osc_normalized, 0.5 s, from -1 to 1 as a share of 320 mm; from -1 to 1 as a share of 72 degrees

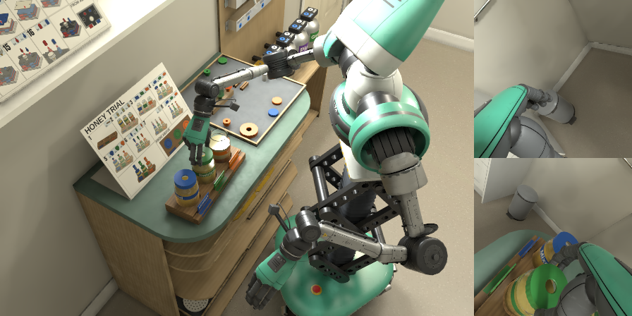R 521 -35 952, 0 -1 -100, 39 92 -1, 64, tips 15 7 125, 24 86 125, 7 87 125, -10 43 56, -22 42 51. L 349 454 970, 0 1 -100, -82 -57 0, 96, tips 15 12 123, 21 -106 124, 4 -106 125, -12 -107 122, -28 -104 102. Base. Camera 448 1001 2083, -3 -67 -74, -100 5 -1

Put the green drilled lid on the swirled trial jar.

[0.004, -0.003, -0.002, 0.005, 0.000, -0.787, -0.03, 0.000, 0.000, 0.000, 0.000, 0.000, 0.000, 0.000, 0.000, 0.000, 0.000, 0.000, 0.000, 0.000, 0.000, 0.000, 0.000, 0.000, 0.000, 0.000, 0.000, 0.000, -1.00, 0.000, 0.000, 0.000, 0.000, 0.000, 0.000, 0.000, 0.000, 0.000, 0.000, 0.000, 0.000, 0.000, 0.000, 0.000, 0.000, 0.000, 0.000]
